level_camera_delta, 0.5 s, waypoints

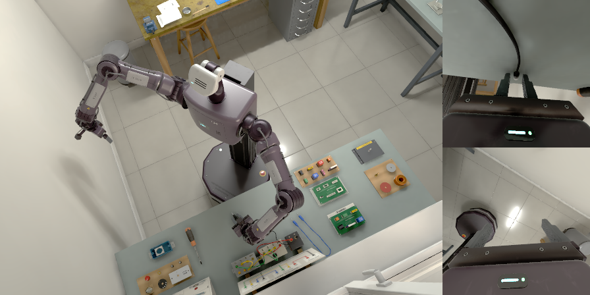R -805 1518 733, 0 100 0, -84 0 54, 110. L -74 1711 302, -43 70 56, -79 0 -61, 26. Base. Camera 1729, -8 92 39, 100 9 0

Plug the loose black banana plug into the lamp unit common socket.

R500500500 L500504500500500500474 B500500500
